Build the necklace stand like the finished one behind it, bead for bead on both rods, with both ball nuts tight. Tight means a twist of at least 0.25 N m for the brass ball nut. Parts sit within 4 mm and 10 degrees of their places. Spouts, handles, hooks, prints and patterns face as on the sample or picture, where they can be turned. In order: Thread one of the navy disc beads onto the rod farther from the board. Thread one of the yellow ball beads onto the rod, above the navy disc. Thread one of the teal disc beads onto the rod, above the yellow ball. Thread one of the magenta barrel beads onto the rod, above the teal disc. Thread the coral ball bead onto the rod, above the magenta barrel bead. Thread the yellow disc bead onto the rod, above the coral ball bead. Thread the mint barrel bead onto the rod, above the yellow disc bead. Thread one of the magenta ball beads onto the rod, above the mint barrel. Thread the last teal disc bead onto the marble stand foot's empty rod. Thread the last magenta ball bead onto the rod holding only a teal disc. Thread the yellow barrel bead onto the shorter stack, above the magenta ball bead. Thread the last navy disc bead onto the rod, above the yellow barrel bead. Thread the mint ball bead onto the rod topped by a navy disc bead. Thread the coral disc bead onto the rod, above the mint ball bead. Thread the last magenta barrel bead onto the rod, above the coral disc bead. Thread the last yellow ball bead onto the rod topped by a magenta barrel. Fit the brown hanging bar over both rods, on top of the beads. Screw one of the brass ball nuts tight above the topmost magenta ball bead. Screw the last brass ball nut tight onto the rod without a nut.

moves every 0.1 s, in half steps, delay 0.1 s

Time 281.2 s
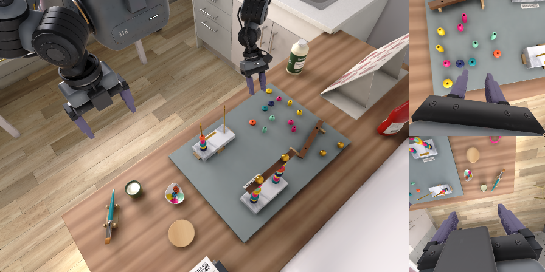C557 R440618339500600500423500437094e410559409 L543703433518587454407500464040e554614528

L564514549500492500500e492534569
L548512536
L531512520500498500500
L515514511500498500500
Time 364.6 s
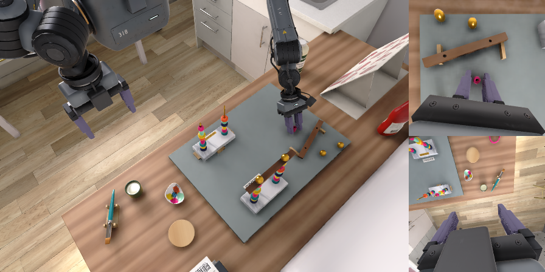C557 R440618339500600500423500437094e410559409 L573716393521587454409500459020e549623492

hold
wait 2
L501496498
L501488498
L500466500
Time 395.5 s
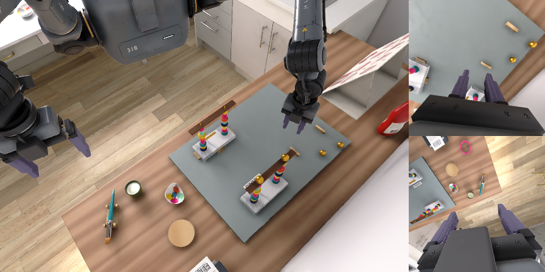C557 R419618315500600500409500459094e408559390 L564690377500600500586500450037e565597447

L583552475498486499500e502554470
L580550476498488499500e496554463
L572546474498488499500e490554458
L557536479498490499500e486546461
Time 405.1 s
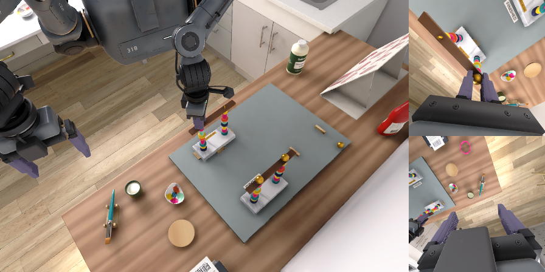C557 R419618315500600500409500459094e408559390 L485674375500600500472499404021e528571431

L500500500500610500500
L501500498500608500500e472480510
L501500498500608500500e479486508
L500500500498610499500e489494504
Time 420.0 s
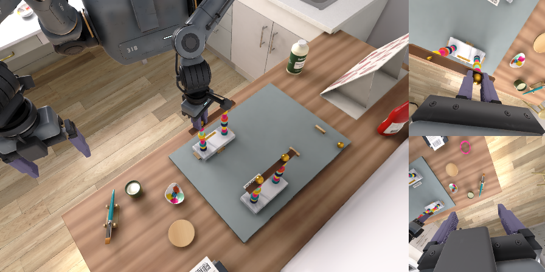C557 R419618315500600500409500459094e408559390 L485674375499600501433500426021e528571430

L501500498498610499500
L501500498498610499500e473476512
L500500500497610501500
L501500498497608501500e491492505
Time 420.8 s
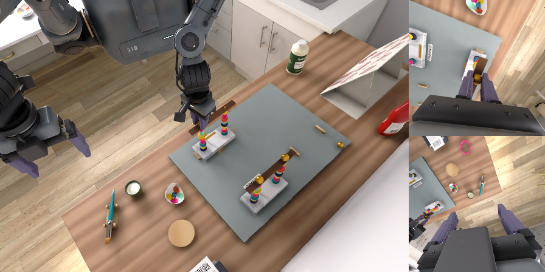C557 R419618315500600500409500459094e408559390 L486674375500600500433500574021e521565433

L500500500499610502500e504502500
L501500498500610500500
L500500500500608500500e502502501
L500500500500608500500
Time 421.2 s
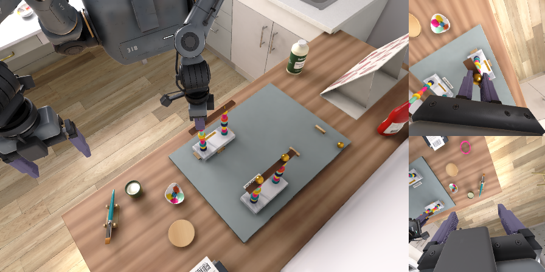C557 R419618315500600500409500459094e408559390 L486674375500600500510500600021e520565433

L500500500500610500500
L500500500500610500500
L500500500500602500500
L500500500500564500500
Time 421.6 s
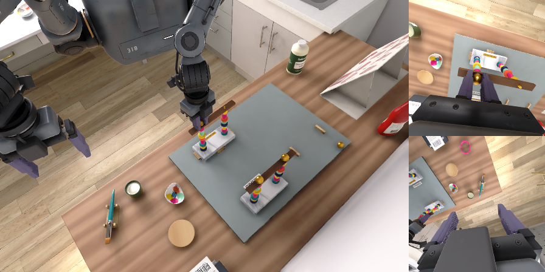C557 R419618315500600500409500459094e408559390 L485674375500600500579500561021e517563434

hold
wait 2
L500500500500500500510
hold
hold
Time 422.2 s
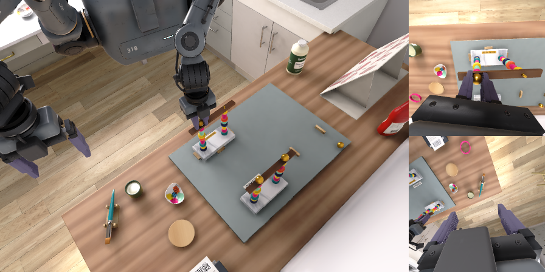C557 R419618315500600500409500459094e408559390 L485674375500600500589500545021e515562435

hold
hold
hold
L500500500500476500500
L500500500500432500500
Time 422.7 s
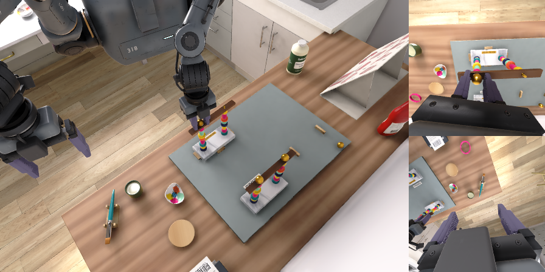C557 R419618315500600500409500459094e408559390 L486674375500600500589500545031e515562435

L500500500500400500500
L500500500500392500500
L500500500500390500500
L501498498500392500500e525516493
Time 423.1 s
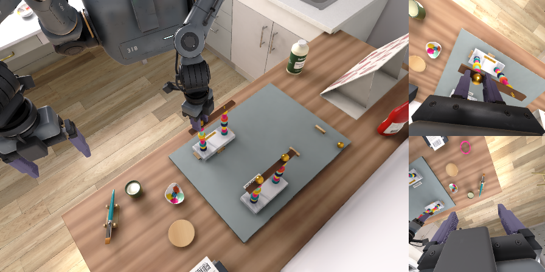C557 R419618315500600500409500459094e408559390 L485674375500600500544500590031e521565433

L502500501500392500500
L500500500500390500500
L500500500500390500500
L500500500500392500500e519518491
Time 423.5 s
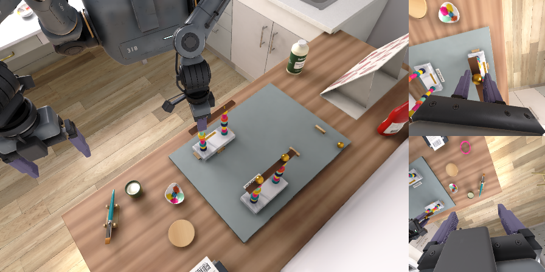C557 R419618315500600500409500459094e408559390 L486674375500600500463500593031e527570431

L500500500500392500500
L500500500500392500500
L500500500500392500500
L500500500500390500500e515520491
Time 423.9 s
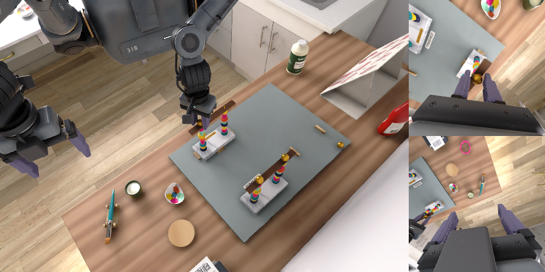C557 R419618315500600500409500459094e408559390 L486674375500600500406500535031e531575429

L500500500500390500500
L500502500502392501500
L500500500502392501500e510520491
L500500500500392500500
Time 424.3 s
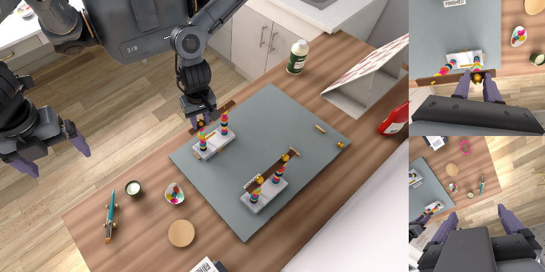C557 R419618315500600500409500459094e408559390 L486674375500600500411500454031e535580427

L500500500500390500500
L500500500500392500500
L500500500500392500500e499502497
L498500499502392501500e493492501
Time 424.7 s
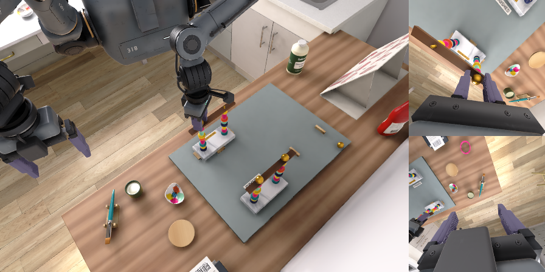C557 R419618315500600500409500459094e408559390 L486674375500600499473499404031e538585425

L500500500502390501500
L500500500500390500500e498500499
L500500500500392500500
L500500500500392500500e496494500
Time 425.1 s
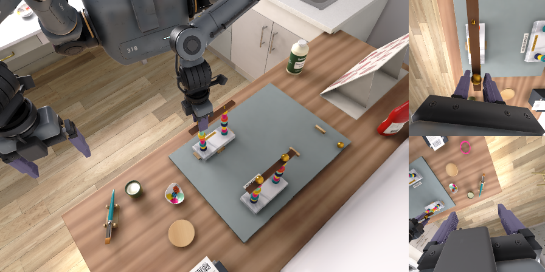C557 R419618315500600500409500459094e408559390 L486674375500600500553500416031e538584425

L500500500500390500469e495494502
L500498500500392500500
L500500500502416501500
L500500500502460501500
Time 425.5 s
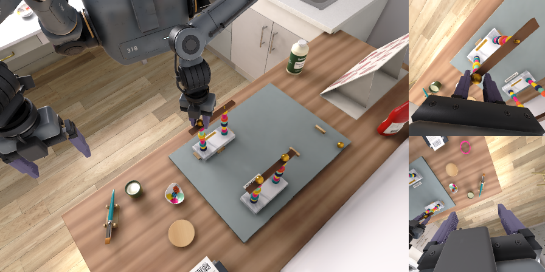C557 R419618315500600500409500459094e408560390 L486674375500600499598500482029e538585425

L500500500500490500500
hold
hold
hold
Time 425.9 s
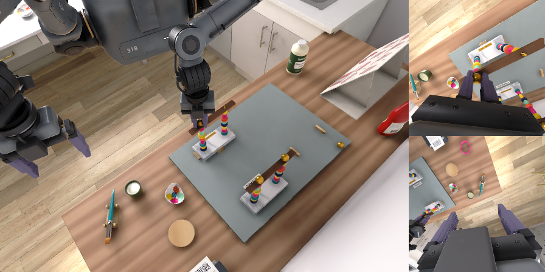C557 R419618315500600500409500459094e408560390 L486674375500600500600500500021e538586424

hold
L500500500500546500500e493484506
L500502500500592500500
L500500500500608500500
L503500499500610500500e488478508
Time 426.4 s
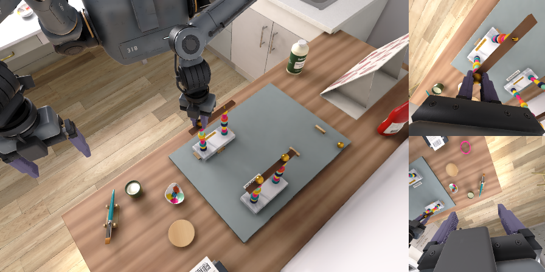C557 R419618315500600500409500459094e408559390 L485674375500600500590500457021e537584425

L503500499500610500500
L502502501500608500500e485476509
L500502500498608499500
L500502500498610499500
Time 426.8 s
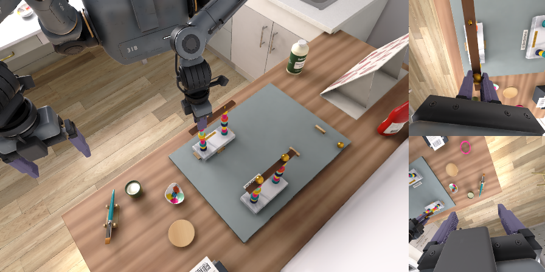C557 R419618315500600500409500459094e408559390 L485674375500600500529500404021e535579427

L502502501498610499500e480476511
L503500499500610500500
L503500499498608499500
L500502500498608499500e478478510
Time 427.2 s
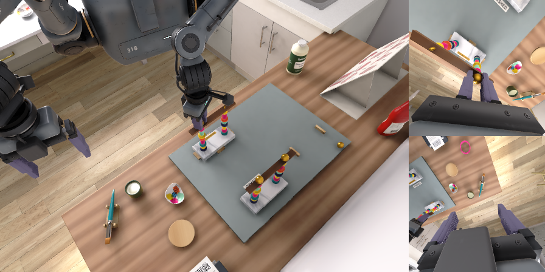C557 R419618315500600500409500459094e408559390 L486674375499600500448500414021e531574429

L501502498498610499500
L501500498498610499500
L501500498498610499500e476476511
L501500498498608499500
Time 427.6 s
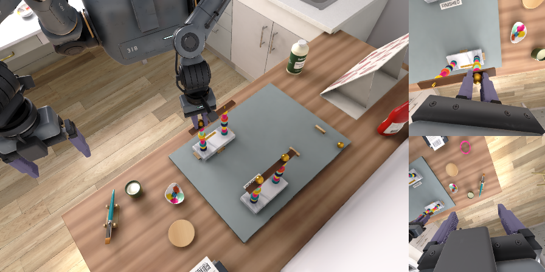C557 R419618315500600500409500459094e408560390 L486674375500600500402500481021e526569431

L501500498498608499500
L501500498497610501500e489490506
L501500498497610501500
L501500498498610499500e499498502
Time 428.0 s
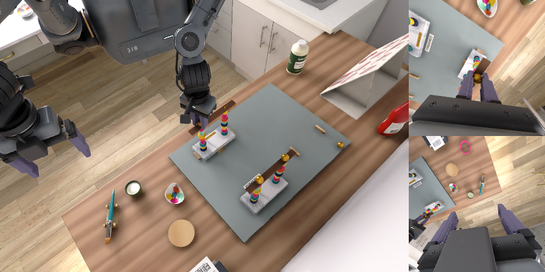C557 R419618315500600500409500459094e408559390 L486674375500600500420500559021e522566433

L501500498498608499500
L501500498500608500500e503502499
L501500498500610500500e508506497
L501500498500610500500
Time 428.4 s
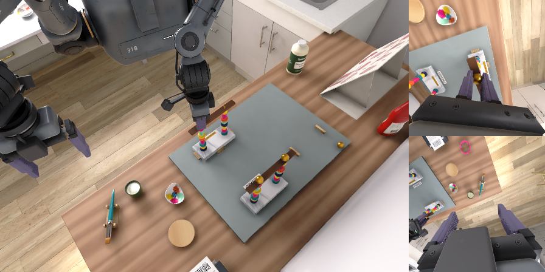C557 R419618315500600500409500459094e408559390 L486674375500600500490500599021e521565433

L500500500500610500500e500498500
L500500500497610501500
L501500498499608502500
L500500500500600500500
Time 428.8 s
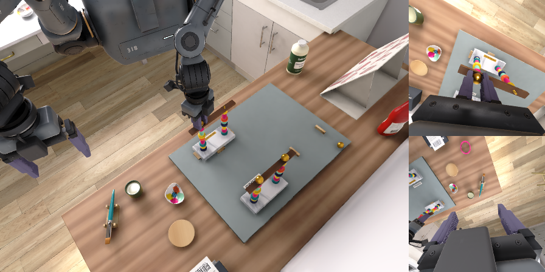C557 R419618315500600500409500459094e408559390 L486674375500600500567500574021e520565433

L500500500500564500500
hold
L500500500500504500500
hold
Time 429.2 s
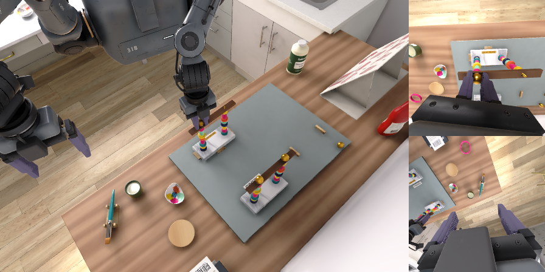C557 R419618315500600500409500459094e408559390 L486674375500600500590500544021e517563434

L500500500500502500510
hold
hold
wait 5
L500500500500492500500
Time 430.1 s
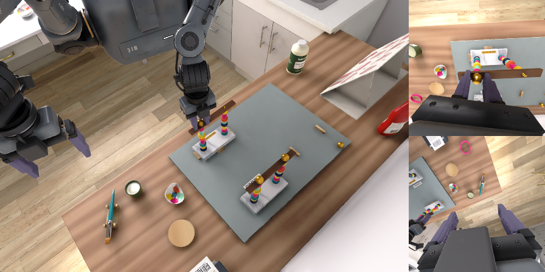C557 R419618315500600500409500459094e408559390 L486674375500600500590500544030e517563434

L500500500500456500500
L501500498500418500500
L501498498500400500500
L500500500500402500500
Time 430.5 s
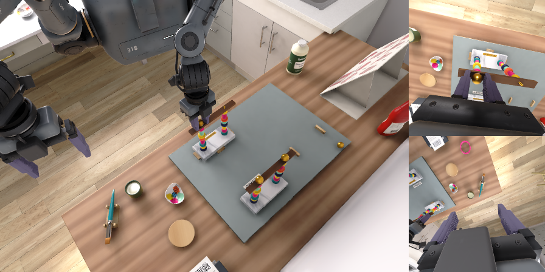C557 R419618315500600500409500459094e408559390 L486674375500600500571500570031e520564433

L500500500500440500500
L500500500500480500500
hold
L499500502500500500469
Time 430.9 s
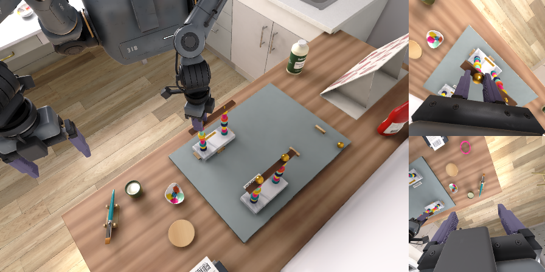C557 R419618315500600500409500459094e408559390 L486674374500600500532500595031e523567432

hold
L500500500
hold
hold
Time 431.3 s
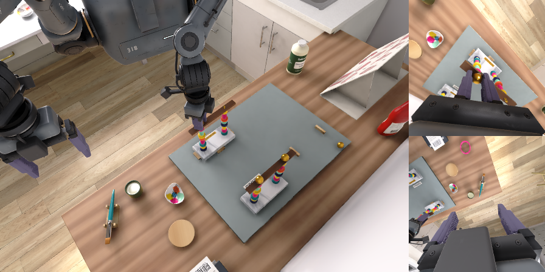C557 R419618315500600500409500459094e408559390 L486674375500600500531500595021e523567432

hold
L500500500500504500500
L500500500500524500500
L500500500500548500500
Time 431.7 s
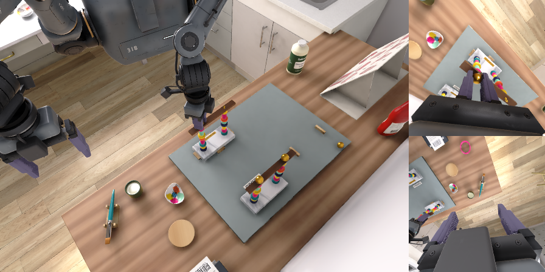C557 R419618315500600500409500459094e408559390 L486674375500600500535500594021e523567432

L500500500500558500500
L500500500500554500500
L500500500500534500500
L501500498
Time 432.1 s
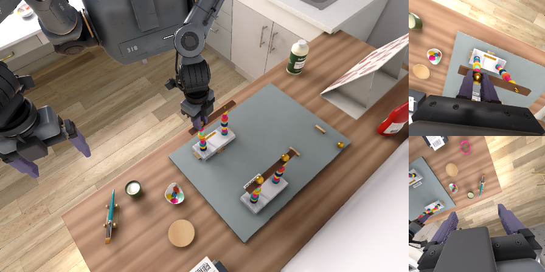C557 R419618315500600500409500459094e408559390 L485674375500600500567500574021e521565433

hold
hold
L501500498500542500500
L501500498500576500500
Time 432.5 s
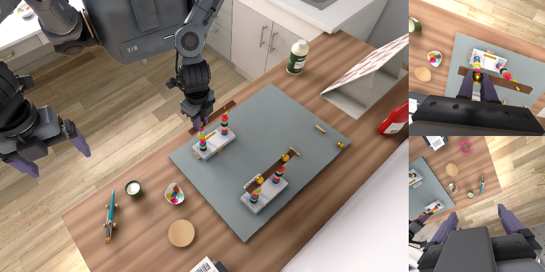C557 R419618315500600500409500459094e408559390 L486674375500600500571500570021e521565433

L500500500498556499500
hold
hold
L502502501500504500500
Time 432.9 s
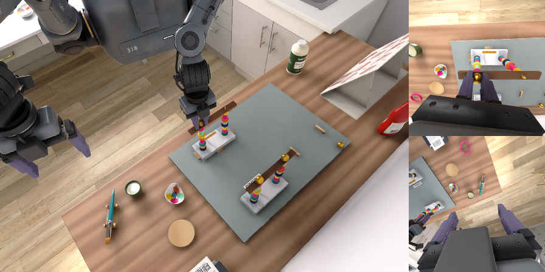C557 R419618315500600500409500459094e408559390 L485674375500600500590500544021e518563434

hold
L502502501500504500515
hold
hold
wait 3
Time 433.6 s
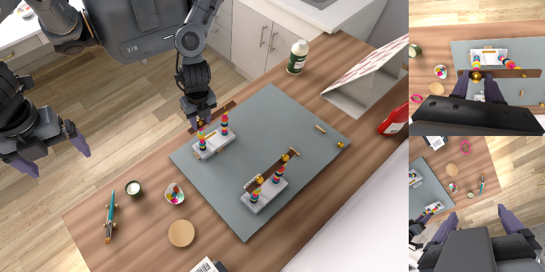C557 R419618315500600500409500459094e408559390 L486674375500600500590500543036e518563434

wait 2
L500496500
L500492500
L498482499
L501472498500496500500
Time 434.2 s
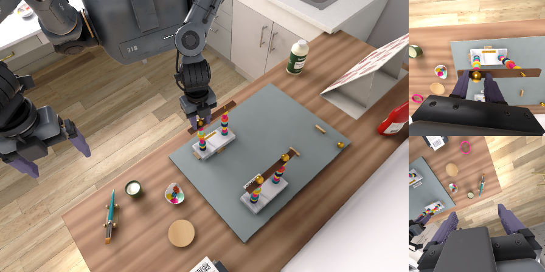C557 R419618315500600500409500459094e408559390 L486673375500600500590500543036e518563435

L509464499500482500500
L518464503500466500500e509488524
L530470506500448500500
L544480510500430500500
